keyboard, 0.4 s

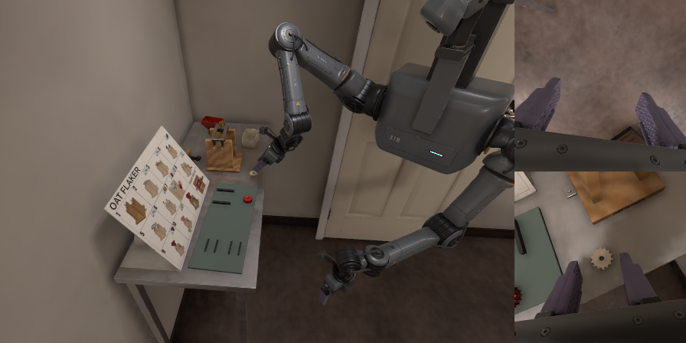R 10 704 926, -56 80 22, 36 0 93, 48. L 276 967 511, -4 100 1, 86 3 50, 94. Base. Camera 1623, 0 63 78, 100 0 0

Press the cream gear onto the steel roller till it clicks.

R> a2 f14 w1
